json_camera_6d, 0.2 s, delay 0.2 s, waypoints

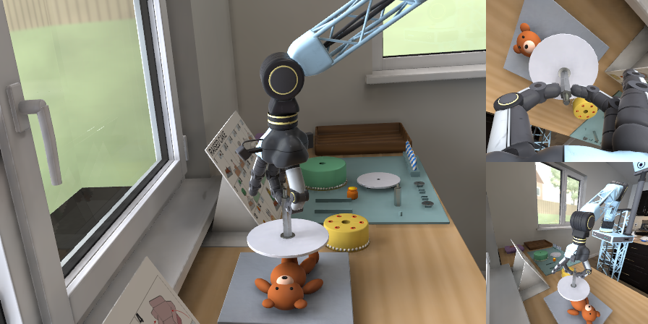R 90 92 1090, 6 93 36, -36 -31 88, 16, tips 0 -23 158, 30 106 171, 0 16 160, -30 103 172. Camera 1398, -9 -95 -31
{"arm": {"position": [0.090, 0.092, 1.090], "rotation": [-0.932, 0.177, -0.315, -0.357, -0.314, 0.880], "gripper": 0.016, "thumb": [0.000, -0.023, 0.158], "index": [0.030, 0.106, 0.171], "middle": [0.000, 0.016, 0.160], "ring": [-0.030, 0.103, 0.172]}}

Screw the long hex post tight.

{"arm": {"position": [0.090, 0.093, 1.090], "rotation": [-0.930, 0.185, -0.319, -0.363, -0.308, 0.880], "gripper": 0.030, "thumb": [0.000, -0.029, 0.158], "index": [0.030, 0.121, 0.160], "middle": [0.000, 0.024, 0.160], "ring": [-0.030, 0.121, 0.160]}}
